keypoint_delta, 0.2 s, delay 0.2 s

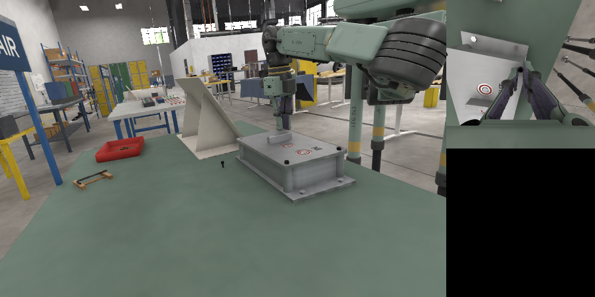R 162 186 755, 0 100 0, 86 0 51, 9. Base. Camera 1139, -4 30 95, 99 12 0

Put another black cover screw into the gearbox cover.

R494501500507500521494500475 B500500500
